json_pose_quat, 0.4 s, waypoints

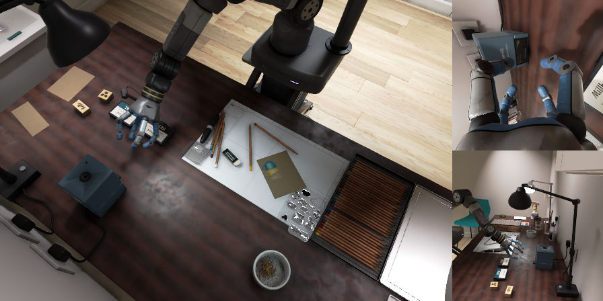R 610 -182 86, 81 3 -58, -43 71 -56, 60, tips 0 -37 123, 36 0 123, 0 36 123, -37 0 123. Camera 836 275 817, -41 -26 -87, -56 83 1
{"arm": {"position": [0.610, -0.182, 0.086], "rotation": [0.426, -0.348, 0.820, -0.160], "gripper": 0.060, "thumb": [0.000, -0.037, 0.123], "index": [0.036, 0.000, 0.123], "middle": [0.000, 0.036, 0.123], "ring": [-0.037, 0.000, 0.123]}}

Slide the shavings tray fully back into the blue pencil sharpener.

{"done": true}
